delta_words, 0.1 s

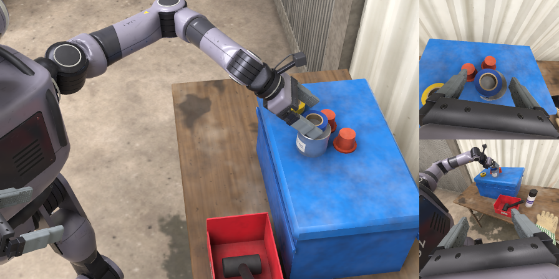R -293 782 552, 67 46 58, 65 1 -76, 94. L 229 906 907, 76 64 -6, -7 -2 -100, 94. Camera 1960, 0 73 68, 100 1 0

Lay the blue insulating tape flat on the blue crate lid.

R right 0 L right 5 down 4 near 1 tipaway 0
